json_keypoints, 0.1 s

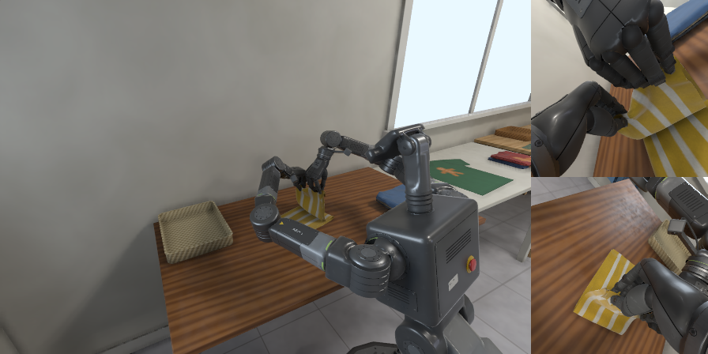R 521 -76 158, 1 -17 -99, -2 98 -17, 0, tips 16 37 124, 21 52 126, 2 50 126, -12 45 121, -28 49 109. L 631 -72 131, 11 -33 -94, 2 94 -33, 0, tips 14 -38 125, 22 -53 127, 3 -51 127, -13 -47 121, -28 -49 110. Base. Camera -192 699 701, 75 -52 -41, -59 -81 -5
{"right": {"points": [520.5, -55.3, 276.2, 521.5, -85.8, 159.7, 521.1, -66.1, 156.3], "thumb": [16.1, 36.8, 123.9], "index": [21.5, 51.8, 126.1], "middle": [2.3, 49.6, 125.5], "ring": [-11.8, 45.0, 120.8], "little": [-27.8, 48.7, 109.3]}, "left": {"points": [618.1, -32.5, 243.3, 630.8, -62.7, 127.4, 630.5, -81.6, 134.0], "thumb": [14.1, -37.6, 125.1], "index": [21.7, -53.3, 126.5], "middle": [2.6, -50.9, 127.2], "ring": [-12.6, -47.1, 121.5], "little": [-27.8, -48.8, 109.6]}, "base": [0.0, 0.0, 0.000]}

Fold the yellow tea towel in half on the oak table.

{"right": {"points": [520.6, -38.8, 268.4, 521.0, -73.3, 153.1, 520.6, -53.8, 148.9], "thumb": [21.1, 78.7, 99.9], "index": [17.8, 23.5, 110.7], "middle": [5.5, 36.4, 117.9], "ring": [-11.2, 42.1, 119.2], "little": [-27.7, 48.7, 109.3]}, "left": {"points": [619.1, -16.4, 236.3, 630.7, -49.4, 121.1, 630.5, -68.1, 128.1], "thumb": [21.3, -84.3, 97.1], "index": [18.0, -24.2, 111.5], "middle": [5.8, -33.9, 117.8], "ring": [-12.4, -47.3, 121.1], "little": [-27.7, -48.8, 109.6]}, "base": [0.0, -0.2, 0.000]}
